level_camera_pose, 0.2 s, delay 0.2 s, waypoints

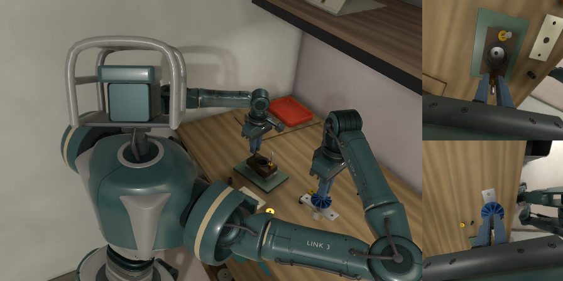R 293 660 632, 0 100 0, -74 0 -67, 7. L 166 828 999, 0 100 0, -75 0 -67, 15. Base. Camera 930, 0 62 78, 100 -1 0
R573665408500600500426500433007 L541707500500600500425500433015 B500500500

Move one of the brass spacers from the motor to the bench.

R573665408500600500426500433000 L541692500500600500425500433010
